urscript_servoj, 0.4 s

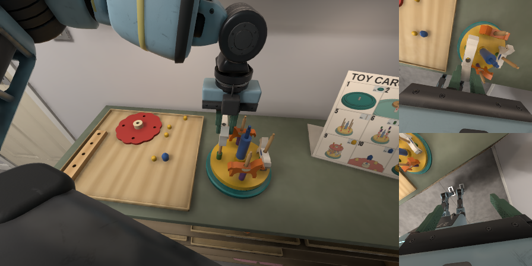R joints 143 56 -69 124 -48 115 -99, 300 -246 364, 0 0 -100, 0 -100 0, 110. L joints 147 23 -113 101 118 -77 86, 466 86 211, 0 0 -100, 30 -95 0, 19. Torso joints 430. Base. Head 23 46. Camera 175 31 491, 64 27 -72, 39 -92 0
servoj([2.4932, 0.9690, -1.2009, 2.1628, -0.8353, 2.0014, -1.7225]) # right
rq_move(0) # right
servoj([2.5570, 0.4051, -1.9713, 1.7619, 2.0645, -1.3427, 1.4958]) # left
rq_move(210) # left
set_torso([0.430])
set_base([0.000, 0.000, 0.0000])
set_head([0.3999, 0.8008])

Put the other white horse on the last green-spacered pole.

servoj([2.5419, 0.4047, -1.9781, 1.7709, 2.0473, -1.3276, 1.5045]) # left
rq_move(233) # left
